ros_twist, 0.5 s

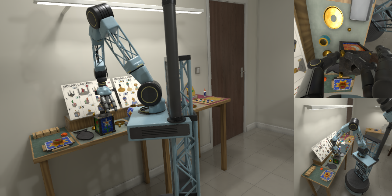R 413 -330 155, -5 6 -100, -60 79 8, 11, tips 0 -19 176, 30 103 172, 0 15 178, -30 103 172. Base. Camera 20 1084 502, 5 -98 -20, -100 -4 -9

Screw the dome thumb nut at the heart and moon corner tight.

twist: {linear: {x: -0.002, y: -0.001, z: 0.013}, angular: {x: -0.01, y: -0.03, z: 1.41}}
gripper: {position: 0.013}
thumb: {thumb_x: 0.000, thumb_y: -0.013, thumb_z: 0.003}
index: {index_x: 0.000, index_y: 0.001, index_z: 0.000}
middle: {middle_x: 0.000, middle_y: 0.016, middle_z: 0.005}
ring: {ring_x: 0.000, ring_y: 0.000, ring_z: 0.000}
cmd_vel: {linear: {x: 0.000, y: 0.000}, angular: {z: 0.000}}
